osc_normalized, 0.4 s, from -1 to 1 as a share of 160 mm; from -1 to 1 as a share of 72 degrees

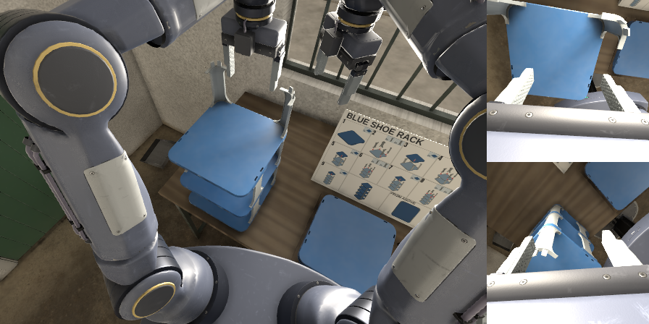R 490 -77 503, 0 0 -100, -86 -51 0, 94. L 470 94 505, 0 0 -100, -25 -97 0, 94. Base. Camera 41 15 834, 53 12 -84, 22 -98 0

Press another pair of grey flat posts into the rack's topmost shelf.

[0.049, -0.293, -0.333, 0.002, 0.000, 0.028, -0.70, -0.334, -0.392, -0.331, 0.004, 0.001, -0.432, -0.70, 0.000, 0.000, 0.000]
